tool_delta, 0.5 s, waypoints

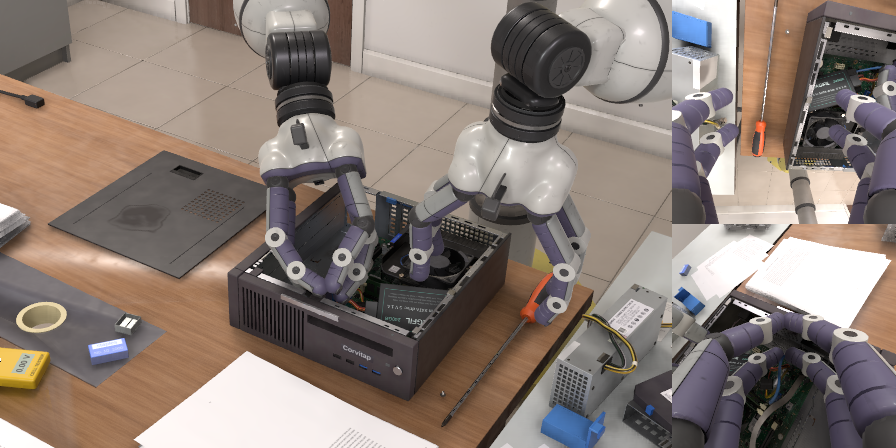R 8 833 1122, 15 62 -77, -98 21 -2, 0, tips 29 -9 235, 29 10 236, -29 13 236, -29 -13 237. L 220 802 1105, -6 99 9, -91 -9 40, 146, tips 30 86 235, 29 -86 234, -29 -86 235, -29 86 234. Camera 930, 1 55 84, 100 -2 0

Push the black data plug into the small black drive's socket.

R502500499t500517492i500474487m500472487r500529486 L500500500501501500501t500500500i500500500m500500500r500500500
